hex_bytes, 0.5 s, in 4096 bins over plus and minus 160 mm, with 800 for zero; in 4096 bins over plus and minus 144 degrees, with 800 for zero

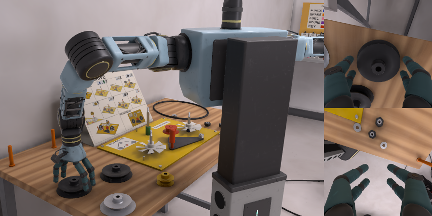R 448 442 1566, 0 100 0, 29 0 96, 39, tips 19 -28 131, 19 28 131, -19 28 131, -19 -28 131. L -278 575 1008, 0 100 0, -91 0 42, 106, tips 19 61 131, 19 -61 131, -19 -61 131, -19 61 131. Base. Camera 608, 1 30 95, 100 -2 0

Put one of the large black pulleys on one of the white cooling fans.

800800800800800800A5B80080080080080080080080080080080080080B8068558008008001EE8007B18018008518018008547F98007BB801800800800
